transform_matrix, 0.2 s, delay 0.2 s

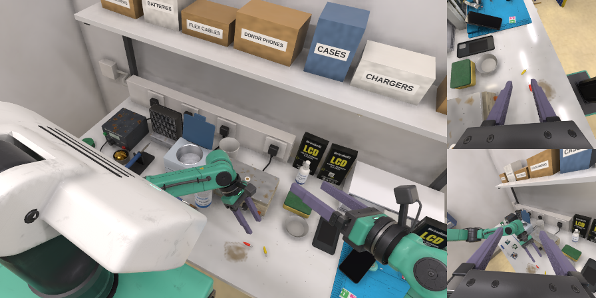R 397 -200 437, 50 81 -32, 70 -59 -41, 80. L 454 -95 97, -9 -59 -80, -99 16 -1, 40. Camera 21 -170 905, 61 27 -75, 45 -89 5
right matrix: 0.519 0.697 0.495 0.397 0.022 -0.590 0.807 -0.200 0.855 -0.408 -0.322 0.437; gripper: 0.080
left matrix: -0.139 -0.986 -0.088 0.454 -0.789 0.164 -0.592 -0.095 0.598 -0.013 -0.801 0.097; gripper: 0.040

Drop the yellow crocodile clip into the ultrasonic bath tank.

right matrix: 0.518 0.698 0.495 0.397 0.023 -0.590 0.807 -0.201 0.855 -0.407 -0.321 0.437
left matrix: -0.198 -0.971 -0.133 0.444 -0.792 0.238 -0.563 -0.124 0.578 -0.006 -0.816 0.079
